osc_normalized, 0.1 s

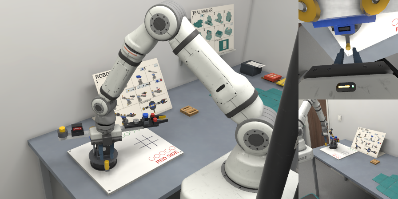R 507 234 117, 0 0 -100, -39 -92 0, 27. Base. Camera -296 705 827, 68 -57 -45, -63 -77 2

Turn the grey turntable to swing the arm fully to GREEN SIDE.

[-0.001, 0.003, -0.059, 0.000, 0.000, 0.000, 0.51, 0.000, 0.000, 0.000]
